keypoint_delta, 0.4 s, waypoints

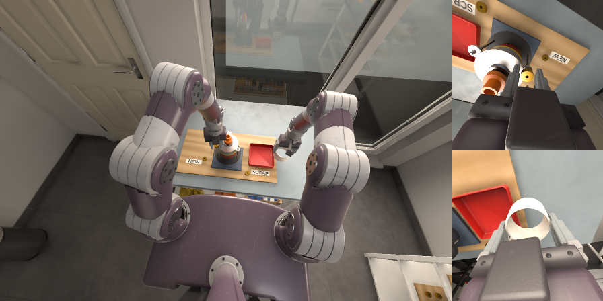R 304 781 439, 0 100 0, 99 0 -13, 84. L -47 692 421, 0 100 1, -99 0 -10, 33. Base. Head 7 60. Camera 885, 0 87 49, 100 0 0

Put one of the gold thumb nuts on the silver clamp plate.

R500500500510499498491499502 L500499500529500458473500541 B500499500
